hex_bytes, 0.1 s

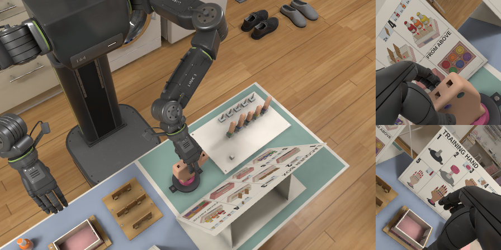R -310 835 317, 0 100 0, 62 0 -78, 81, tips 13 -10 103, 18 89 104, 3 90 105, -11 90 102, -24 88 86. L 35 940 451, 7 100 6, -61 0 79, 42, tips 13 -12 105, 20 -66 106, 6 -66 106, -9 -34 51, -18 -34 47. Base. Camera 1880, 3 85 53, 100 -4 0

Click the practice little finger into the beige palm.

8008008008008008000008008008008008008008008008008008008008008008007FD7FD7F680080080079C800800800800800800800800800800800800800800800800800800
